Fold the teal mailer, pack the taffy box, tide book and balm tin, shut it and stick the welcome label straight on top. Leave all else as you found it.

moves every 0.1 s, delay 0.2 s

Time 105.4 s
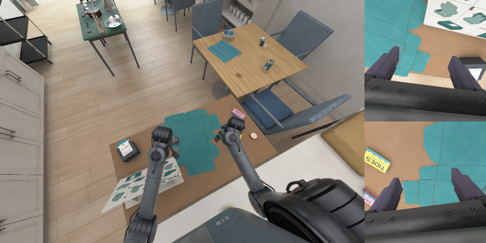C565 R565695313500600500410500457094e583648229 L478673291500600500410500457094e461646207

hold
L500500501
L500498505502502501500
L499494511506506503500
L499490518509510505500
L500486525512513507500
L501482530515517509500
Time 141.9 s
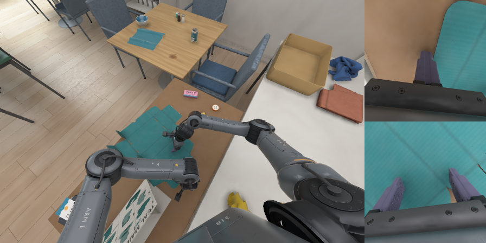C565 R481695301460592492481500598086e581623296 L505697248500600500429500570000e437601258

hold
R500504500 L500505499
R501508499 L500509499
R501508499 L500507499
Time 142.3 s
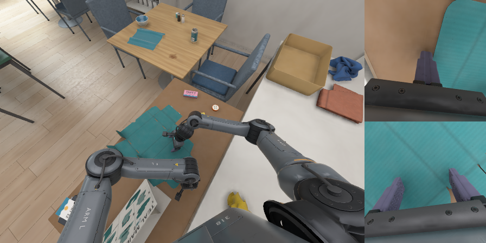C565 R481695301460591492481500598086e581623296 L505697249500600500429500570000e438601258

R500507500
R499507500 L499502501
R500507500 L498503503
R500508499 L494502505
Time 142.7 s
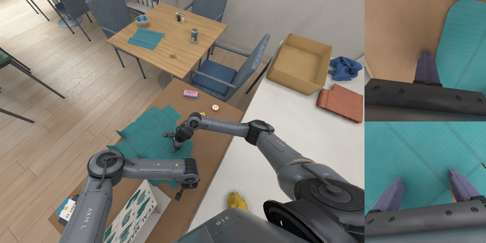C565 R481698301460591492481500598086e581624295 L505700249500600500429500570000e438602258

R500508499500500500500 L490501509
L491497508
L495491504
R502508498 L496485504
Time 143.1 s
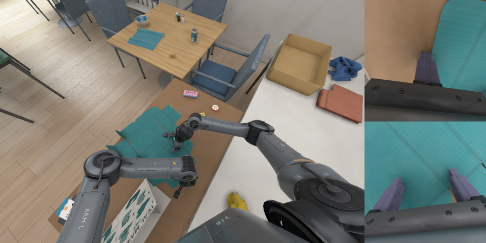C565 R480698301460591492481500598086e581624295 L503700250501600499429501570000e436601257

L494483505
L493483507e495486505
L492484509e497480507
L491486510e497478507
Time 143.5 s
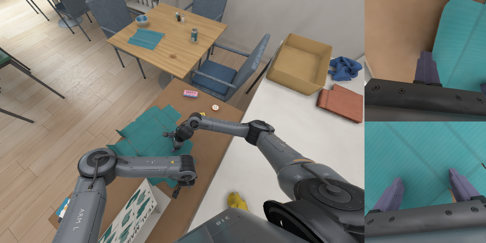C565 R480698301459591492482500598086e581624295 L502694251501600499429501570000e434599258

L491489510e497481506
L490493511e495487503
L488495513e492492500
L483498518e487493498
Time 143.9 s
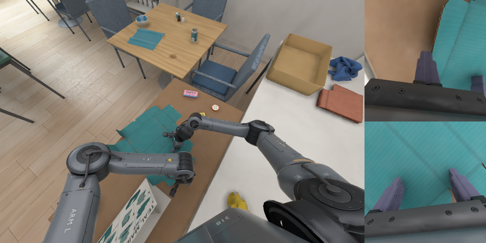C565 R480698302459591493482500598086e581624295 L500688254501600499429501570000e432591261

L477502524e484492497
R503508496500499499500 L473506527e484493496
L476508522
L482510516
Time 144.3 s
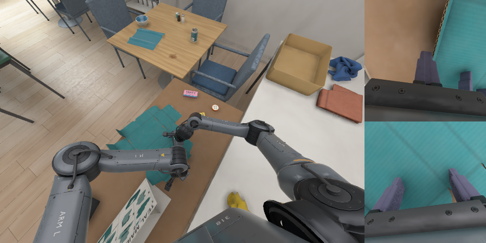C565 R480698302459591493482500598086e581624295 L493687261501600499429501570000e427587260

L484514514
L488515510
L492513505
L496508501
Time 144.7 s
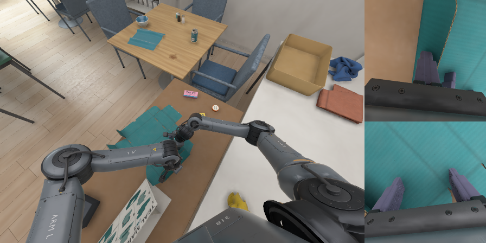C565 R480698302459591493482500598086e582624294 L486691268500600500429500570000e422587258

L499502499
L500491498
L500481498
L499476500
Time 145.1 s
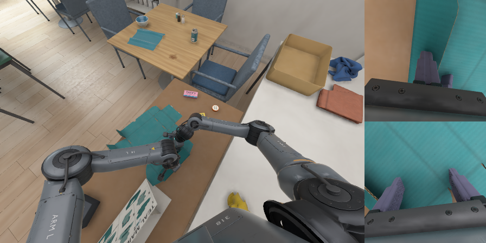C565 R480698302459591493482500598086e581624295 L485693269501600500429500570000e421588257

L499476500e497483503
L499485500e500487503
L500496498
hold
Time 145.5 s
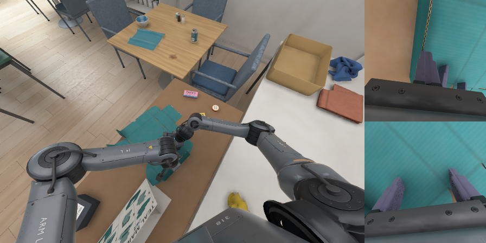C565 R480698302459591493482500598086e582624295 L484683269500600501429500570000e419582258

hold
hold
hold
L501500498
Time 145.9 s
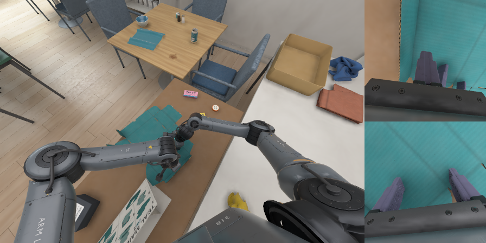C565 R480698302459591493482500598086e582624295 L484682269500600500429500570000e419580258

L501500497
hold
L501501498
hold
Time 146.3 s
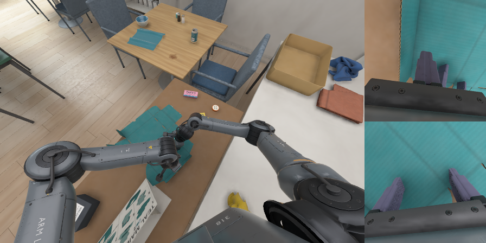C565 R480698302459591493482500598086e582624295 L484682269500600500429500570000e419581258

hold
R503508498 L501496499500504500500
R504508499 L501490498500508500500
R507508500 L502486495500513500500
R511508500500497499500 L504485492500516500500
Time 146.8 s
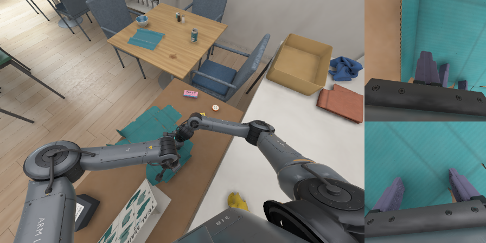C565 R480698302459591493482500598086e582624295 L485681269500600500432500573000e420580259

R516508500501495498500 L508488488500517500500
R521508501501495498500 L510491485500517500500
R523508501501494498500 L510495483500517500500
R525508501501493498500 L511498482500517500500
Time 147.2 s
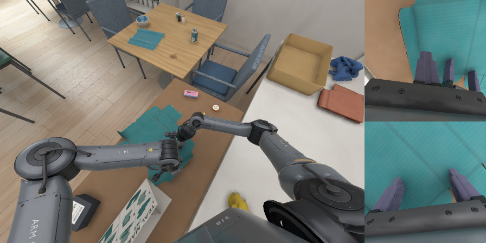C565 R483698302459591491478500598086e584623295 L486675265500600501451499587000e420575260

R527508501501493498500 L511501482499517500500
R527508501501493498500 L512502482499517500500
R525509501501493498500 L511502482500517500500e512498505
R525509502501493498500 L509503482500517500500
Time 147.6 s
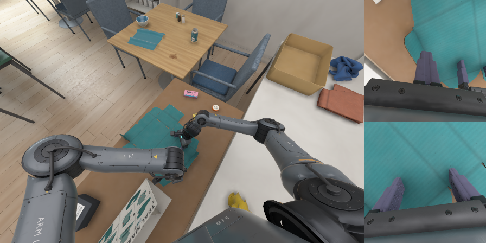C565 R491698303460591487470500595086e589621296 L490674257500600500476500597000e424575261

R525508501501493498500 L510503481500517500500
R526509501501493498500 L512503481500517500500
R525509501501493498500 L511503482500517500500
R525509502502492498500 L510503482500517500500
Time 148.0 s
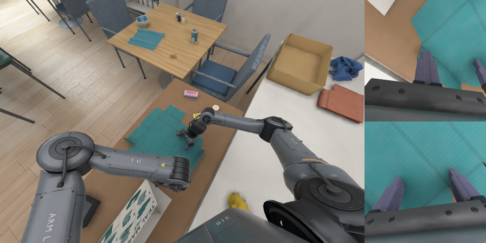C565 R499698304461591483461500592086e594618296 L494676249500600501503499600000e429575263

R524509501502492498500 L511503482500517500500
R524509501501493498500 L510503482499516500500
R522509501502494498500 L508502486499513500500
R519509501502495498500 L506501490500509500500
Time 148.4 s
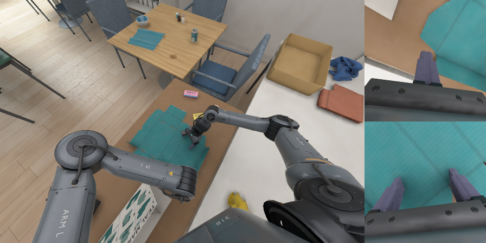C565 R506698305463591479452500587086e599615297 L498677241500600501529500596000e436577265

R513508500
R509508499 L502500498
R507508498501499499500
hold
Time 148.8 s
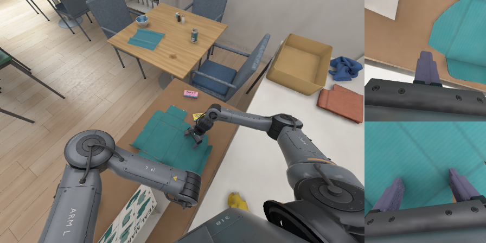C565 R510698306464591478447500585086e601613297 L500677238500600500539500592000e440578266

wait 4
L502500500
hold
hold
L502501499
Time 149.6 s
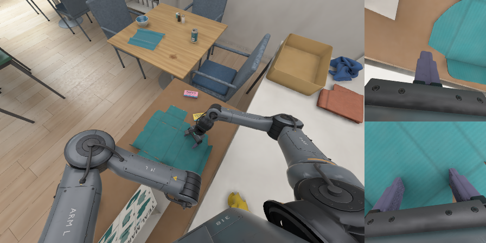C565 R510698306464591478447500585086e601613297 L500677238500600500539500592000e440578266

hold
L497510499500502499500
L489528500500505499500e490511496
L486541500500505500500e490520494
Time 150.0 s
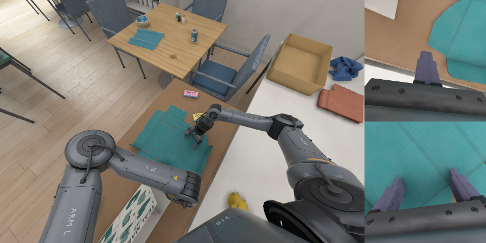C565 R510698306464591478447500585086e601613297 L500678238500600500539500592000e440578266

L489544500500504500500e485533489
L494537499500503500500e485536486
L497523498
L501512499
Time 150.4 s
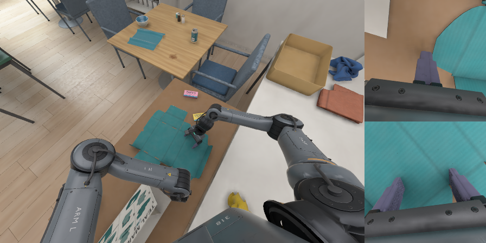C565 R510698306464591478447500585086e601613297 L495695239500600500545500589000e435587262

L502507501
L504503504
L506503508
L507500511
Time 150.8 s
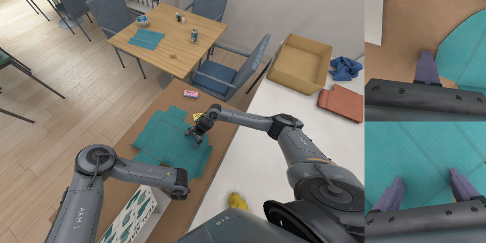C565 R510698306464591478447500585086e601613297 L494700239500600500546500589000e433594260

L507494511
L504488503502500499500
L503484504505500497500
L504484506507500496500
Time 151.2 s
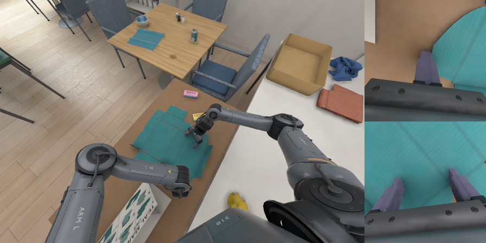C565 R511698307465591478447500585086e601613297 L496698241500600500546500589000e434593260

L505484507507500496500
L506486509507500497500
L506489509506500497500
L506491510506499496500
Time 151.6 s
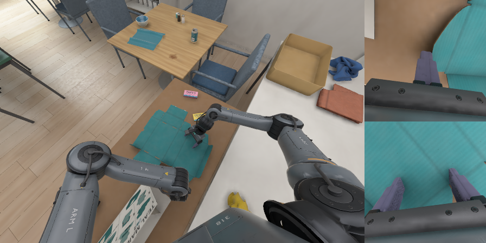C565 R511698307465591478447500585086e601613297 L497692243505600509546490588000e432589261

L507494511507499496500
L509497516507500497500
L513500522508501496500e501498501
L515502525507500496500e502499501
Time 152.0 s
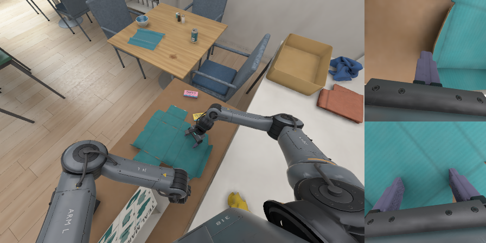C565 R511698307465591478447500585086e601613297 L499688248509598518545480587000e431587261

L513503523e506498502
L512506521e506502501
L511510519e505506500
L510514515e507507500
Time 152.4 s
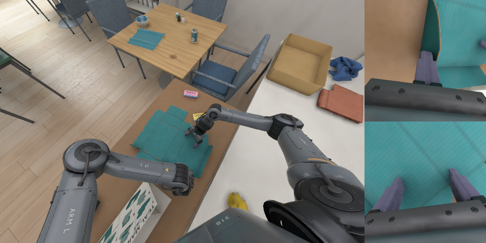C565 R511698307465591478447500585086e601613297 L504689258512596525544472585000e432586262

L508517511e508508500
L506515507
L504511503
L502507501
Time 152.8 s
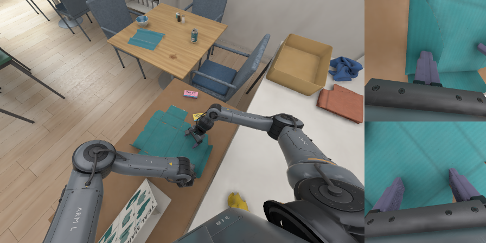C565 R511698307465591478447500585086e601613297 L508695265512596524544473585000e435589262

hold
L501494499
L501481499
L501471499
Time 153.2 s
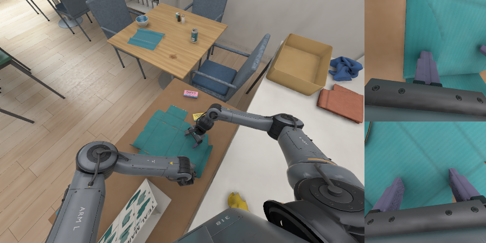C565 R511698307465591478447500585086e601613297 L508697266513596525544472585000e436591261

L501469499
L500477499e499483504
L500489499
L501498498
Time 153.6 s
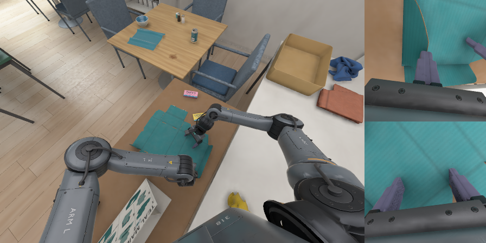C565 R511698307465591478447500585086e601613297 L508685266513596525544472585000e434585263

hold
hold
hold
hold
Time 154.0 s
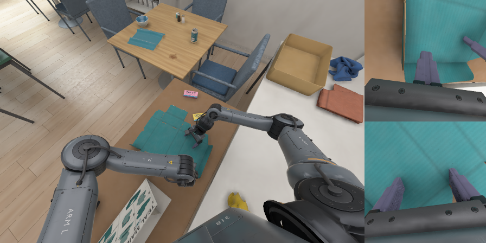C565 R511698307465591478447500585086e601613297 L508684266513596525544472585000e435583263

L500500498
hold
hold
hold
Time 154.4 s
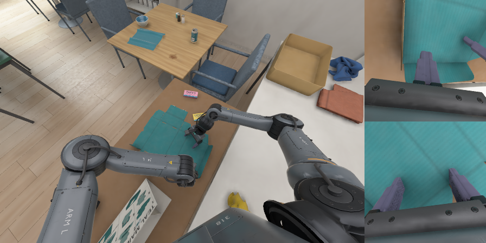C565 R511698307465591478447500585086e601613297 L508684265513596525544472585000e435583263

R508500499500502498460 L498496507
R513492503500506495460 L494492517499500500540
R517487512499516491460 L490493529497500501540
R521486518498525486500 L487498538494500503540
R526491520498529484500 L485508536489500506540
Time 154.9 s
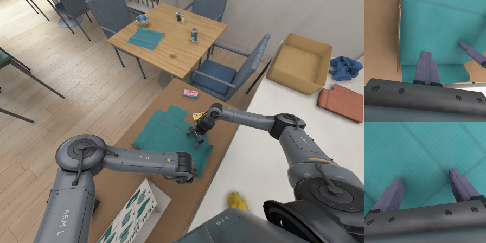C565 R514696307467592479451502587086e602611297 L507682269513596524544473586000e432580264

R527494520500530485460 L487516525486500507540
R528496519501530486460e501487508 L487524502488500507540e516508502
R527499519502531486460e499480512 L485528483491500505540e507512500
R526502520504531487460e498481512 L489526484495500503528
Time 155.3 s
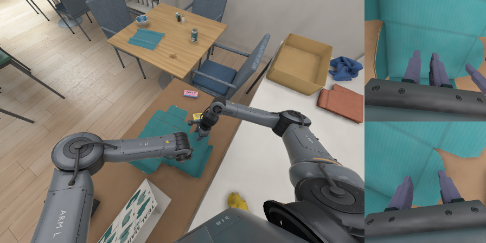C565 R524692316481598489493510599046e604608299 L501685283505599509545490588028e434579264

R524506518504529489472e497486509 L494521493
R519512513503519493500e497492506 L499512498
R511516508e498499502
R504511503500501499500
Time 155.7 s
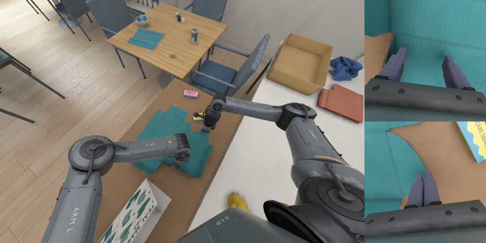C565 R536693324497600499540502592000e604601303 L496696278500600500546500589070e437585264

R501504500
hold
hold
hold
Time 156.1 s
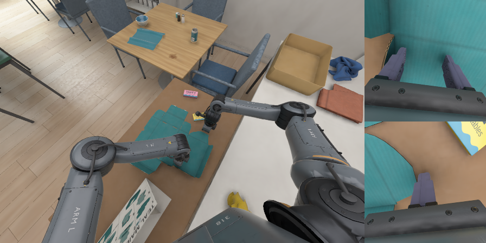C565 R539697326500600500546500589000e603600304 L496697278500600500546500589070e437585264

L500500500
L500500501
L500500502
hold
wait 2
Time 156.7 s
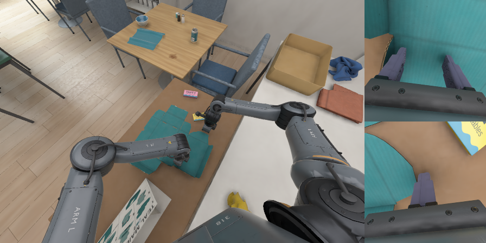C565 R539697326500600500545500589000e603600304 L496697279500600500546500589070e437585264

R500505499 L500504499
R501509499 L500507499
L500508499
R500502500 L501507500
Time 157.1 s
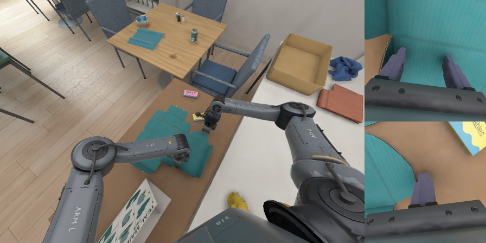C565 R539699326500600500545500589000e603601304 L496698278500600500546500589070e437586263

R499502500 L501507500
R499503498 L501509500
R498502493
R496501489
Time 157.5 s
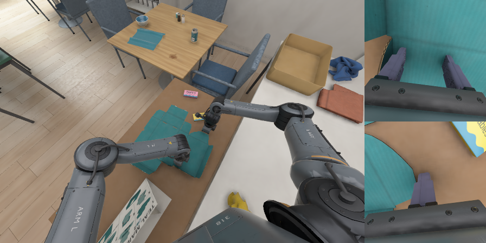C565 R539700326500600500545500589000e602602303 L496699278500600500546500589070e438587263

R497496490
R499491495
R498486494497500502500
R497484492494500503500
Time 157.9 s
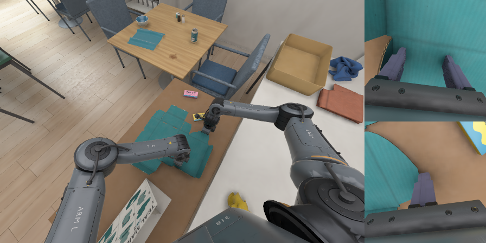C565 R538699324501600501546499589000e602602303 L496699278500600500546500589070e438587263

R497485491492500504500
R496486490492500504500
R495488488493500504500
R495491488494500504500e502493502
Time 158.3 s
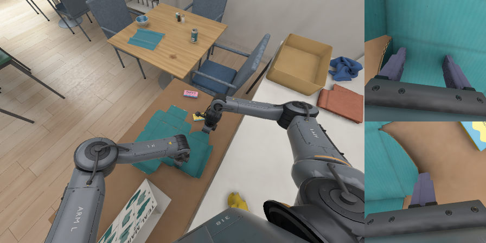C565 R537692322496600493546508589000e604599304 L496699278500600500546500589070e438587263

R495494487493500503500e501492503
R494496485493500503500e499497502
R490500479492499504500e499501500
R488502474492500504500
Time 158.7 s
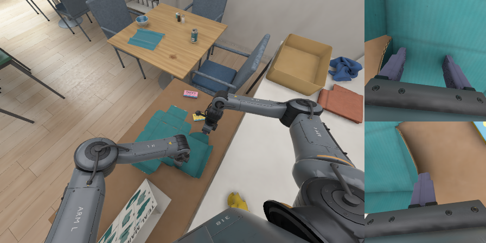C565 R535688318492598484545518587000e605597304 L496699278500600500546500589070e438587263

R488503474495500503500
R489504476
R490509478
R491513480
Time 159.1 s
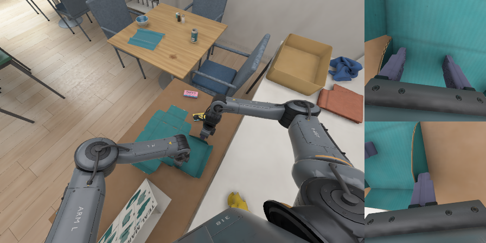C565 R530689308487596476544527586000e604598304 L496700278500600500546500589070e438587263

R494516485
R495517488
R498513493
R499509496
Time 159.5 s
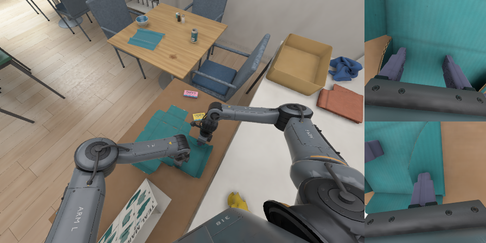C565 R526695300487596476544527586000e602602303 L496700278500600500546500589070e438587263

hold
R501499499
R501487499
R501475499
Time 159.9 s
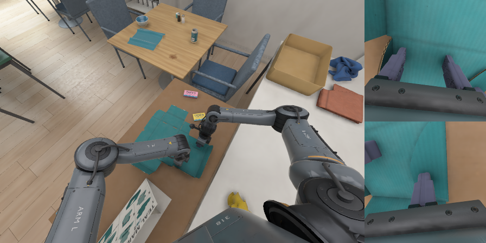C565 R525698299487596476544527586000e601604303 L496700278500600500546500589070e438587263

R501469500
R501471500e504484507
R501483500e501488506
R501494500
